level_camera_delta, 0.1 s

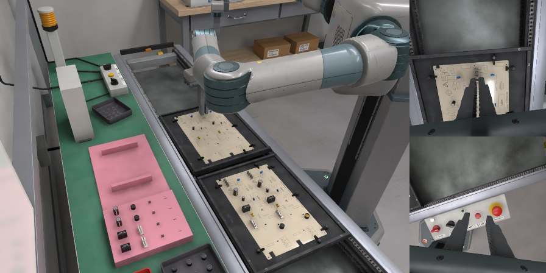R 53 511 1292, 0 100 0, 4 0 100, 36. L 3 644 974, 0 100 -1, 87 0 49, 6. Base. Camera 662, 1 62 79, 100 -1 0

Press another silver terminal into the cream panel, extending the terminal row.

R500500499 L500502501501500500495 B500500500
